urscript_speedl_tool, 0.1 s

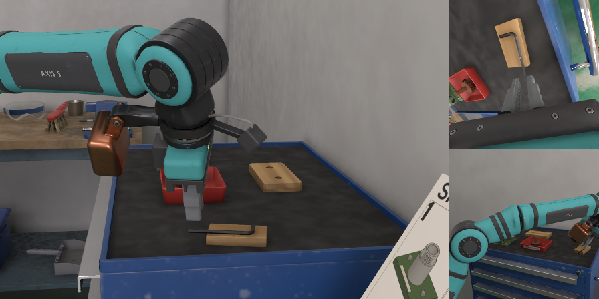R -38 258 761, 4 91 40, -8 41 -91, 13. Camera 1277, 0 23 97, 100 -1 0

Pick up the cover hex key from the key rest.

speedl(in_tool([0.002, -0.001, 0.015, 0.00, 0.00, 0.00]), a=5)
rq_move(225)
